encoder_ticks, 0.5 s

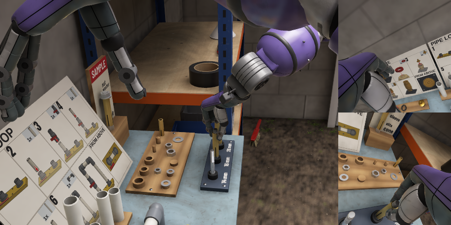R joints 93 99 -87 122 -137 70 -86, 377 -494 88, 0 0 -100, 56 -83 0, 4, tips 16 32 124, 16 58 125, 7 45 63, -10 43 56. L joints 141 11 -78 63 -104 94 -130, 603 4 448, 0 0 -100, -100 0 0, 96, tips 15 12 123, 21 -106 124, 4 -106 125, -13 -107 122. Torso joints 435. Base. Camera 527 356 597, -4 -89 -45, -99 8 -7
3105,3170,1056,3440,490,2847,1072,4,16,32,124,16,58,125,7,45,63,-10,43,56,3655,2169,1165,2760,859,3117,573,96,15,12,123,21,-106,124,4,-106,125,-13,-107,122,435,0,0,2048

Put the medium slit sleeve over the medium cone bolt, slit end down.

3103,3169,1053,3439,485,2844,1076,0,16,38,122,16,52,124,7,44,63,-10,43,55,3655,2169,1165,2760,859,3117,573,96,15,12,123,21,-106,124,4,-106,125,-13,-107,122,435,0,0,2048
